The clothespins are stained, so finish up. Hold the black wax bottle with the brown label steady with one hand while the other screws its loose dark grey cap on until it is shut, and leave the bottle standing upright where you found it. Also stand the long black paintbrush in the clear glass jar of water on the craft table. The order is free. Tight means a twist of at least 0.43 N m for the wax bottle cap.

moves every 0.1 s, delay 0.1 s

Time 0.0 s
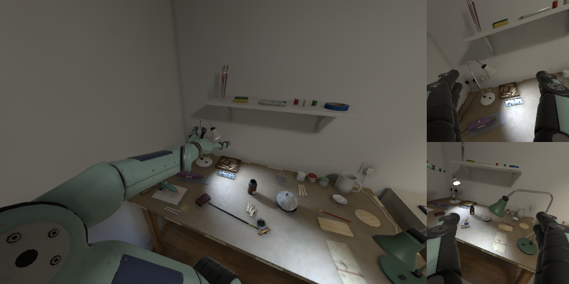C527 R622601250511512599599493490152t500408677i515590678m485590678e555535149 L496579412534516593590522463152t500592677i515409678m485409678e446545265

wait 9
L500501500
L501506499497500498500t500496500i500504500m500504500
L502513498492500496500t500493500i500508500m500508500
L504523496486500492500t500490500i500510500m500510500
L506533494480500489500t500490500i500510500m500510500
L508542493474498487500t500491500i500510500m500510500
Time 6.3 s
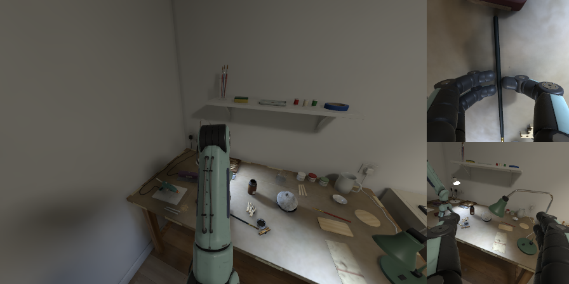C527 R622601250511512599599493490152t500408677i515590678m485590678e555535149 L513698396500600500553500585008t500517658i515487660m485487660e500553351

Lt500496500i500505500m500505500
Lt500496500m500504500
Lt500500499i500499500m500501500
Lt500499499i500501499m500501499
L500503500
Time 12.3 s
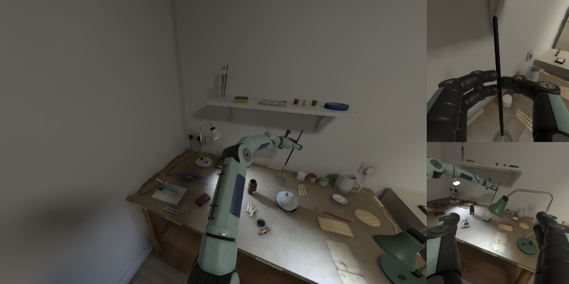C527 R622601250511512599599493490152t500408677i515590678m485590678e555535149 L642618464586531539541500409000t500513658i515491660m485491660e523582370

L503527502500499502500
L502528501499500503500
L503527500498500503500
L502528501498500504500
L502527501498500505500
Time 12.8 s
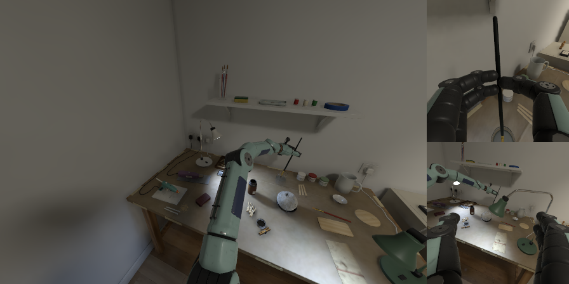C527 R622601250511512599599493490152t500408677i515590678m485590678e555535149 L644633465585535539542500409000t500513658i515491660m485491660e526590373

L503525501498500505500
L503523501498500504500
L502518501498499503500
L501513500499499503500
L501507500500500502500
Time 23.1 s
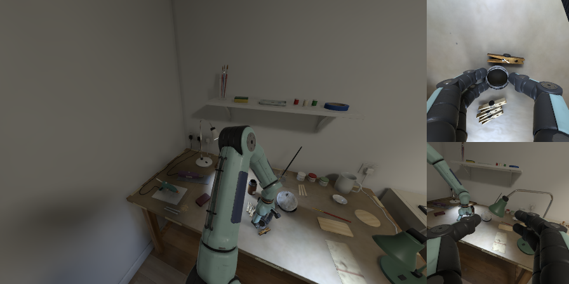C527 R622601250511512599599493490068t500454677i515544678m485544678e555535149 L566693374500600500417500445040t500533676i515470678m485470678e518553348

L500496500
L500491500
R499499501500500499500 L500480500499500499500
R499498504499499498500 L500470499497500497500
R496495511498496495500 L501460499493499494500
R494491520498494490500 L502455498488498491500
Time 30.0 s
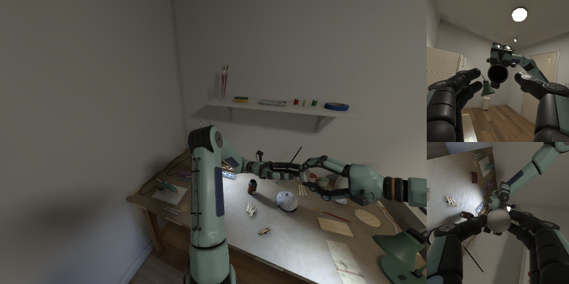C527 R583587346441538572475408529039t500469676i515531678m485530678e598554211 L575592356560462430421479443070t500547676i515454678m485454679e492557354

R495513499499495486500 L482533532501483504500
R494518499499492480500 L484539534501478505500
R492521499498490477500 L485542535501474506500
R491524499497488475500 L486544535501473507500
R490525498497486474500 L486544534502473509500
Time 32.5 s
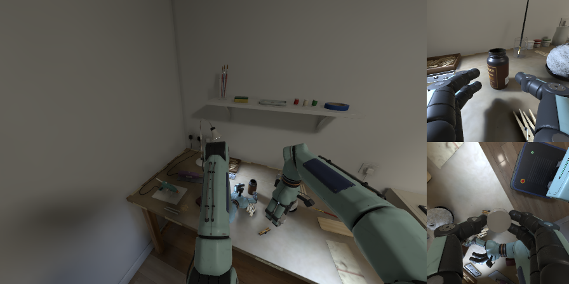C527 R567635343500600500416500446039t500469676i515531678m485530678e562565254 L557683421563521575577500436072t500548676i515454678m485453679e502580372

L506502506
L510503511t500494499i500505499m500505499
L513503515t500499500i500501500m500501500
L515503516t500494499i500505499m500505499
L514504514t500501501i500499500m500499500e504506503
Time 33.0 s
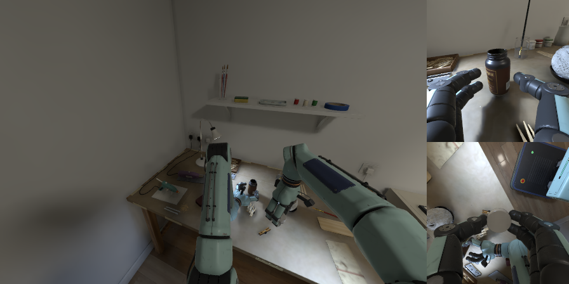C527 R567635343500600500416500446039t500469676i515531678m485530678e562565254 L562684427563521575577500436066t500544676i515456678m485456678e505581373

L509503510m500499500
L505502506m500499501
L502500503i500499500
Lt500498500i500502500m500502500
Lt500495500i500505501m500505500
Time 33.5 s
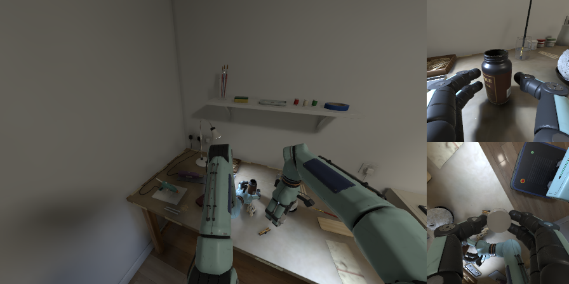C527 R567635343500600500416500446039t500469676i515531678m485530678e562565254 L566685431563521575577500436067t500545677i515456678m485456679e506583374

Lt500495500m500505500
Lt500495500i500505500m500505500
Lt500494500i500506500m500506500
Lt500494500i500506500m500506500
Lt500499500i500505500m500506500
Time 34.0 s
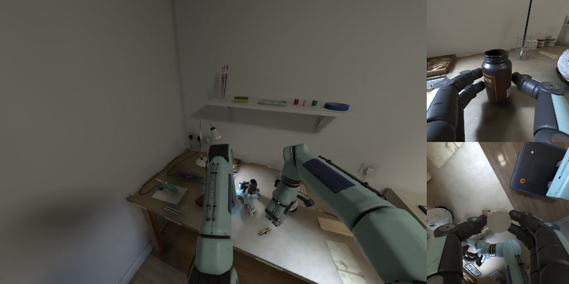C527 R567635343500600500416500446039t500469676i515531678m485530678e562565254 L566685431563521575577500436053t500538677i515463678m485463679e506583374

Lt500494499i500504499m500504499
Lt500484496i500510497m500511497
Lt500475492i500517495m500517495
Lt500474491i500519495m500519495
Lt500474492i500520495m500520495
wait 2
L500496500
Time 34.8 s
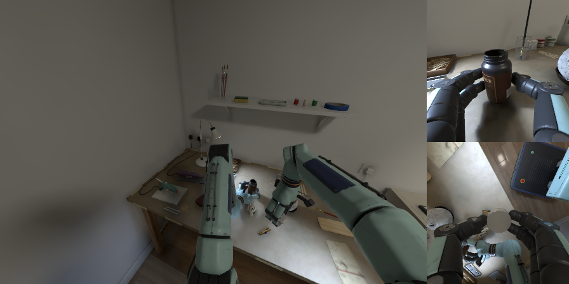C527 R567635343500600500416500446039t500469676i515531678m485530678e562565254 L566685431563521575577500436049t500536676i515464678m485465678e506583374

L500491499
L500484495500503500500
L500479490500506500500
L499474482500511500500
L499472472500516500500
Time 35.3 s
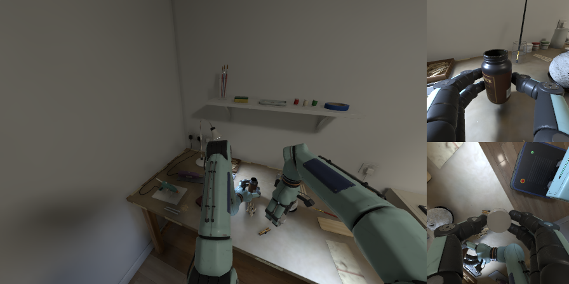C527 R567635343500600500416500446039t500469676i515531678m485530678e562565254 L566678427567521571573500431049t500536676i515464678m485465678e504578371

L498475462500521500500
L499480455500525499500
L499488450500526499500
L499494449500527500500
L500497447500527500500
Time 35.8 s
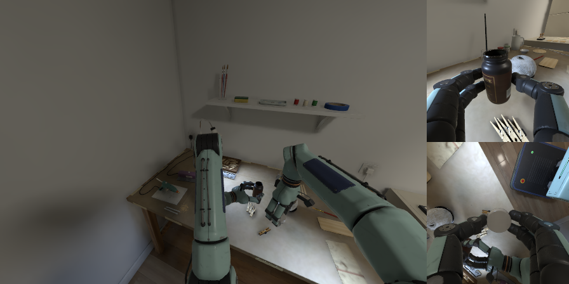C527 R567635343500600500416500446039t500469676i515531678m485530678e562565254 L566668407588521543544500410049t500536676i515464678m485465678e494566363

L500499447500527499500
R500500501 L500500447500527499500
R500501503 L500500447500527499500
R501503508 L501499447500527500500
R502505513 L502500447500527500500
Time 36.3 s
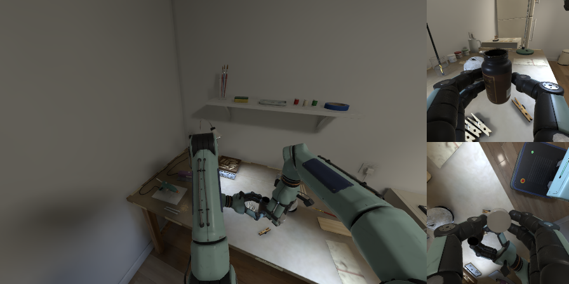C527 R567635343500600500416500446039t500469676i515531678m485530678e562566255 L565668378598521498498500400049t500536676i515464678m485465678e490566363

R503511516 L502500452500525500500
R504516515 L501500459499521500500
R503520510 L501500471499516500500
R502521506 L501500481500511499500
R501517503 L501499490
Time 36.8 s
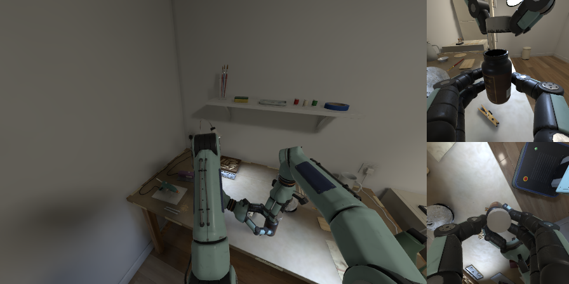C527 R568643351500600499416500446039t500469676i515531678m485530678e561575262 L565668354589521459458500409049t500536676i515464678m485465678e492566363

R500513501 L501499496
R500507499t500522493i500480494m500481494
hold
hold
hold
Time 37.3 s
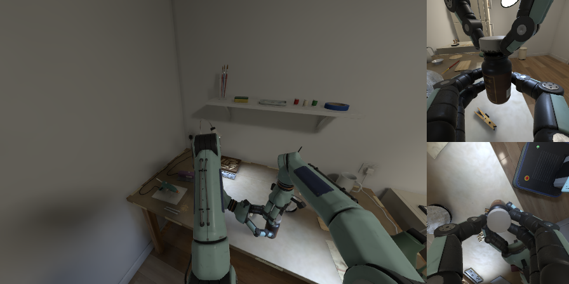C527 R568648351500600500416500446039t500469676i515531678m485530678e562576262 L566668352588521457456500410049t500536676i515464678m485465678e493567364

R499502500
R499504501
R499504500
R500503500
R500503500
R500503500
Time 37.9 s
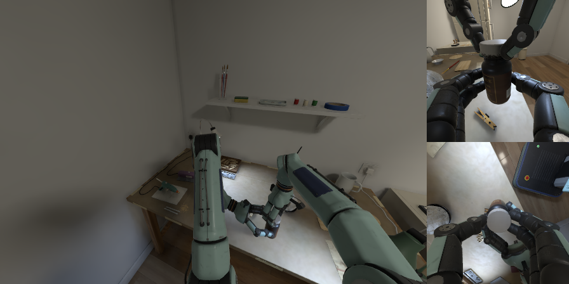C527 R568649351500600500416500446039t500468676i515531678m485530678e562577263 L566668352588521457456500410049t500536676i515464678m485465678e493567364

R500503500
R500503500
hold
hold
hold
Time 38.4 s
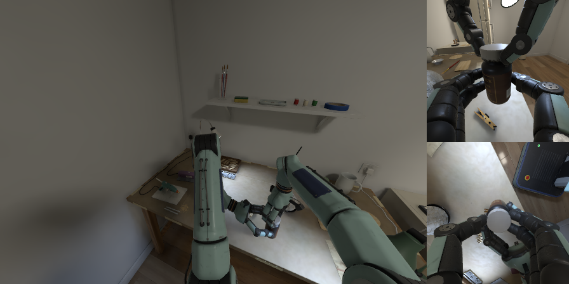C527 R568651351500600500416500446039t500468676i515531678m485530678e563577263 L566668352588521457456500410049t500536676i515464678m485465678e493567364

R500501499
R500502500
R500503500
R500503500500502500500
R500501500500513500500
R500501499500525500500
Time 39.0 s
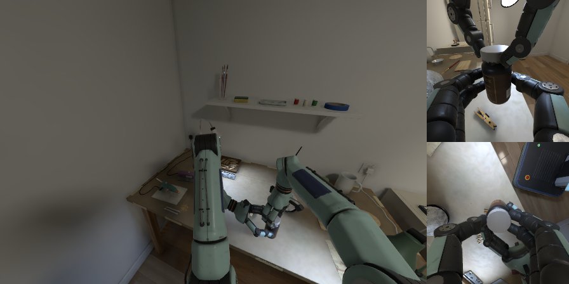C527 R568652352500600500415500447039t500468676i515531678m485530677e563577263 L566668352588521457456500410049t500536676i515464678m485464678e493567364

R500501499500535500500
R500501499500541500500
R500501499500544500500
R500501499500545500500
R500501499500545500500
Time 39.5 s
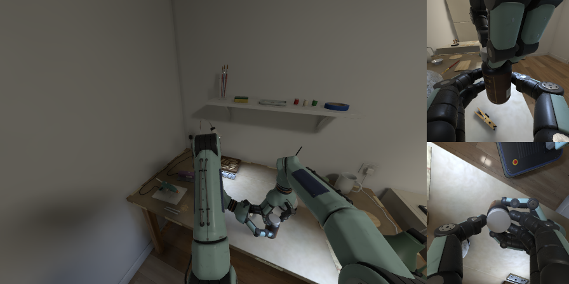C527 R568652351500600500400500508039t500468676i515531678m485530677e560576263 L566668352588521457456500410049t500536676i515464678m485464678e493567364

R499501499500544500500
R499501499500544500500
R499501499500545500500
R499501500500545500500
R499501500500544500500
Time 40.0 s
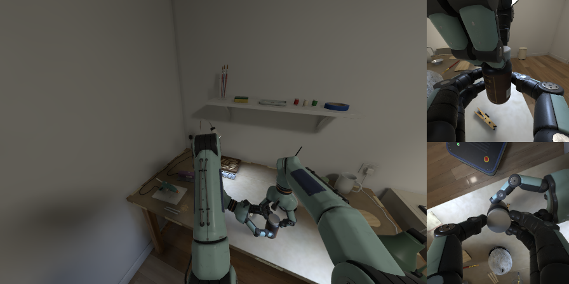C527 R568652351500600500439500579039t500468676i515531678m485530677e557575263 L566668352588521457456500410049t500536676i515464678m485464678e493567364

R499501500500545500500
R499501500500546500500
R499501500500542500500
R499501500501536500500t500522493i500481494
R499501500501524500500t500511498i500491498m500491498
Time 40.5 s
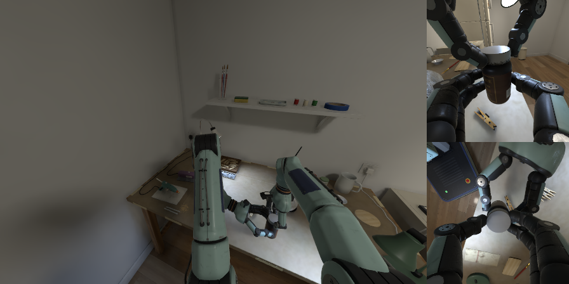C527 R568652351500600500516500599039t500468676i515531678m485530677e553575264 L566668352588521457456500410049t500536676i515464678m485464678e493567364

R500501500500511500500t500499500i500500501m500500501
R500501500i500501500m500501500
hold
Rt500500499i500501499m500501499
Rt500499500i500502500m500501500
Rt500495500i500506500m500506500
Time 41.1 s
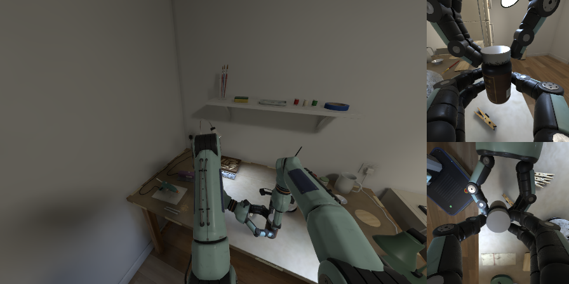C527 R568652351500600500538500593044t500466676i515532678m485532677e551575264 L566668352588521457456500410049t500536676i515464678m485464678e493567364

Rt500494500i500506500m500508500
Rt500495500m500506500
Ri500502500
R500499500500492500500m500500501
R500499499500480500500t500500501
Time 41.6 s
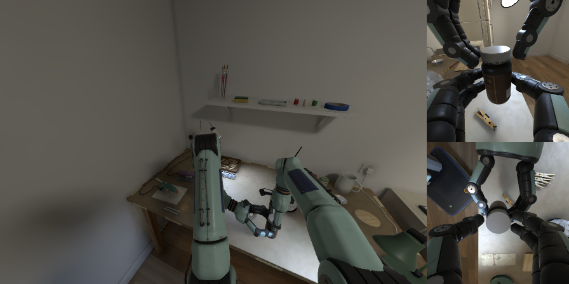C527 R567653351500600500537500593056t500460676i515538678m485539678e551575264 L566668352588521457456500410049t500536676i515464678m485464678e493567364

R501499499500468500500
R501499500500459500500
R500500500500455500500
R501500500500455500500
R501500500500455500500
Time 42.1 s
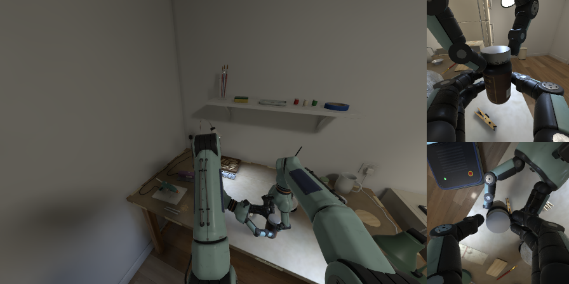C527 R568653351500600500478500598056t500460677i515538678m485539678e555575263 L566668352588521457456500410049t500536676i515464678m485464678e493567364

R501500500500455500500e504500499
R501500500500456500500
R500499500500456500500
R500500501500456500500
R500500501500456500500
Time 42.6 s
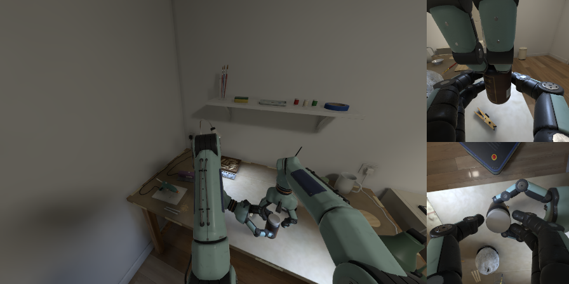C527 R568653351500600500413500550056t500460677i515538678m485539678e558575263 L566668352588521457456500410049t500536676i515464678m485464678e493567364

R500500500500456500500
R500500500500456500500
R500500500500457500500
R500500500500462500500
R500499500500471500500t500503500i500498501m500497500
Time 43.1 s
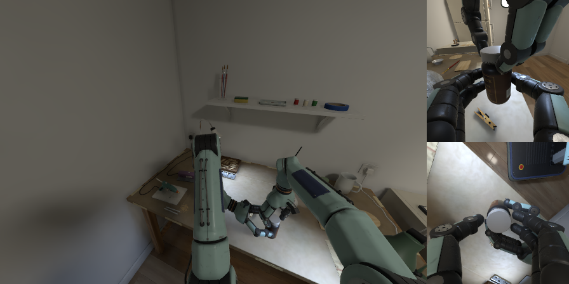C527 R568653351500600500404500471056t500460677i515538678m485539678e562577263 L566668352588521457456500410049t500536676i515464678m485464678e493567364

R500499500500485500500t500506500i500496501m500494500 Lm500521494
R500500500i500495500
Rt500506500i500494500m500494500
R500500500500500500500t500506500i500494500m500494500
Rt500502500i500495500m500494500
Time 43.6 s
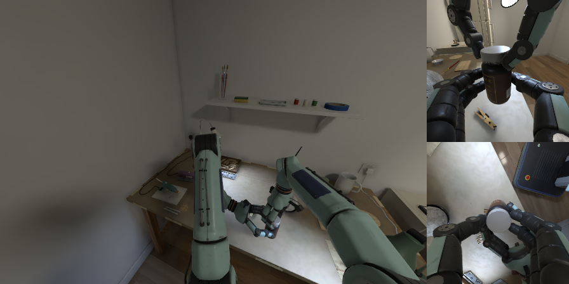C527 R568653352500600500415500447045t500466677i515534678m485533678e563577263 L566668352588521457456500410049t500536676i515464678m485465678e493567364

Rt500507498i500495499m500495499
Rt500516494i500489496m500488496
Rt500525491i500482494m500482494
Rt500525491i500482494m500481494
R500499499500504500500t500525491i500481495m500480494
R500500499500515500500
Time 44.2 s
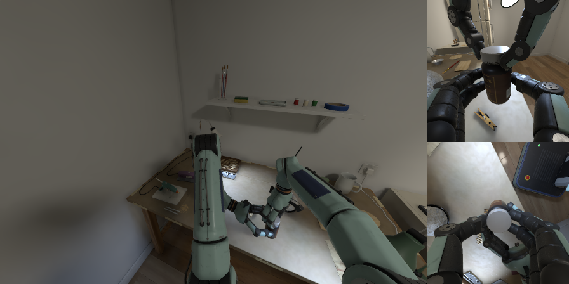C527 R568653352500600500416500446040t500469676i515531678m485531678e563578263 L566668352588521457456500410049t500536676i515464678m485465678e493567364

R500500499500527500500
R500500499500537500500
R500500499500543500500
R500500499500544500500
R499500499500544500500
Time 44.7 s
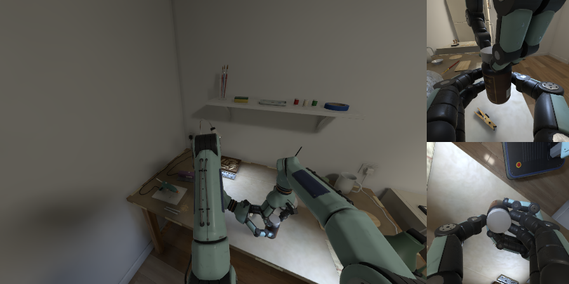C527 R568653351500600500400500496039t500469676i515531678m485530678e561577263 L566668352588521457456500410049t500536676i515464678m485465678e493567364

R499500499500545500500
R499500499500545500500
R499500499500545500500
R499500499500545500500
R499500499500545500500
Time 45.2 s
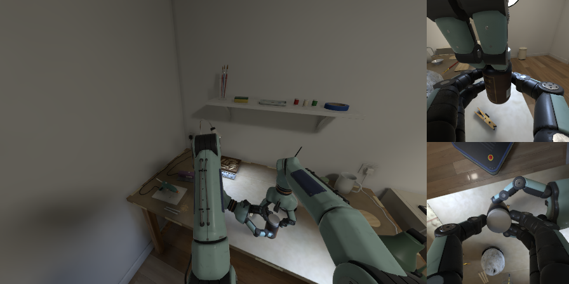C527 R568653351500600500424500565039t500469676i515531678m485530678e558575263 L566668352588521457456500410049t500536676i515464678m485465678e493567364

R499500500500544500500
R499500500500544500500
R499500500500545500500
R499500500500546500500
R499500500500546500500
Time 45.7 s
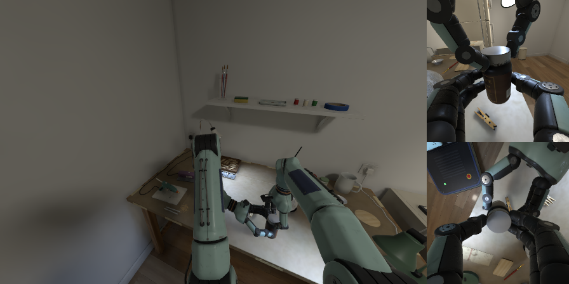C527 R568653351500600500504500600039t500469676i515531678m485530678e553575264 L566668352588521457456500410049t500536676i515464678m485465678e493567364

R499500500500546500500
R499500500500546500500e487502502
R499500500500546500500
R499500501500547500500
R500500501501547500500
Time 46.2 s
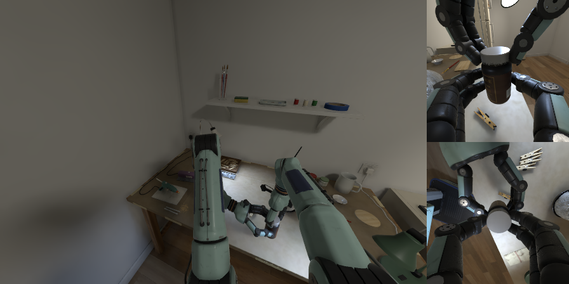C527 R567653351500600500578500562039t500469676i515531678m485530678e547575265 L566668352588521457456500410049t500536676i515464678m485465678e493567364

R500500501501546500500
R500500500500546500500
R500500501500547501500
R500500501500548500500
R500500501500548500500
